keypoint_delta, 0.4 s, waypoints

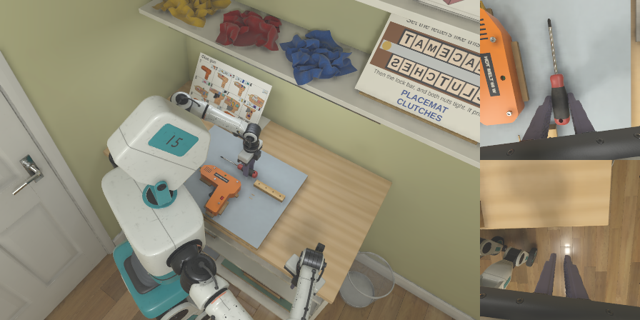R 254 1254 393, 0 100 0, 71 0 -70, 17. L 92 1302 934, 0 100 0, 55 0 84, 33. Base. Camera 1342, 3 79 61, 100 -4 0

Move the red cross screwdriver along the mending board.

L500491500494500491506500509 B500500500
